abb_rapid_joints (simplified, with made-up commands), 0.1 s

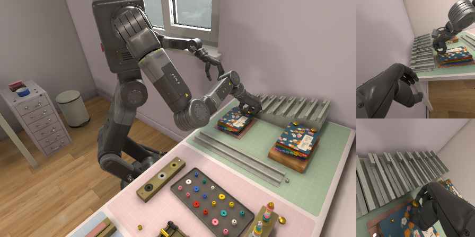R joints 22 31 -43 96 1 -76 70, 484 -234 38, 5 -2 -100, 89 -45 5, 7, tips 17 31 106, 18 61 108, 6 45 63, -10 43 56, -22 42 51. L joints 32 39 -55 103 57 -41 14, 432 55 113, -6 -37 -93, -80 58 -18, 31, tips 15 -24 124, 21 -70 125, 4 -69 125, -12 -70 122, -28 -72 109. Torso joints 392. Base. Camera -50 -902 644, 20 77 -60, 95 -30 -7
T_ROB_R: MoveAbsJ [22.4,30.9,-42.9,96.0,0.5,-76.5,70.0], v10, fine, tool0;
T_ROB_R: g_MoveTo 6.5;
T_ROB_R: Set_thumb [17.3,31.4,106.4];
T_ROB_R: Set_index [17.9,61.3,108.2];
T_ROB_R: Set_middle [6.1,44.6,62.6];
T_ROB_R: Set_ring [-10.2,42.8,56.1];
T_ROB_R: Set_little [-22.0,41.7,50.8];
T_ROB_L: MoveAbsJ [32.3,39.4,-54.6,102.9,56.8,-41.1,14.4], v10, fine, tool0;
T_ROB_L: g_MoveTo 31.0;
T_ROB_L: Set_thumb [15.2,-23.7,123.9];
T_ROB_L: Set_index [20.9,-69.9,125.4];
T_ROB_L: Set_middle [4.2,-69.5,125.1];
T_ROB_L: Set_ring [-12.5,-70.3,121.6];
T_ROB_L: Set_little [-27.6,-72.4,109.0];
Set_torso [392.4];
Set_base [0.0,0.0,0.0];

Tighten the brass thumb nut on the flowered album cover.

T_ROB_R: MoveAbsJ [23.2,23.3,-40.7,91.8,-7.2,-88.5,80.2], v400, fine, tool0;
T_ROB_R: g_MoveTo 0.0;
T_ROB_R: Set_thumb [18.3,34.4,104.4];
T_ROB_R: Set_index [18.9,54.7,105.1];
T_ROB_R: Set_middle [6.1,44.5,63.1];
T_ROB_R: Set_ring [-10.3,43.1,56.0];
T_ROB_R: Set_little [-21.6,41.6,50.7];
T_ROB_L: Set_index [20.9,-70.3,125.1];
T_ROB_L: Set_middle [4.2,-69.9,125.4];
T_ROB_L: Set_little [-27.5,-72.3,109.0];
Set_base [0.1,-0.1,0.0];
